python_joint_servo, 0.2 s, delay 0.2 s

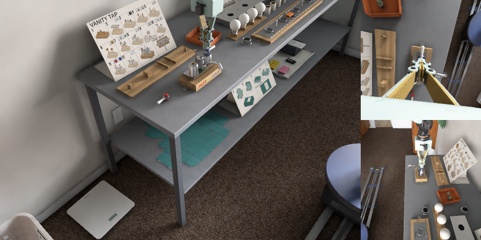R joints -25 49 82 0 50 -64, 846 389 967, 0 0 -100, -100 0 0, 0. Torso joints 151. Base. Camera -37 1519 1842, 50 -52 -69, -75 -66 -5
arm.servo_j([-0.445, 0.848, 1.427, 0.001, 0.869, -1.122])
arm.gripper.move(0.000)
torso.move(0.151)
base.move(0.000, 0.000, 0.000)

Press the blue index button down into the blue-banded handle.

arm.servo_j([-0.445, 0.868, 1.431, 0.001, 0.846, -1.122])
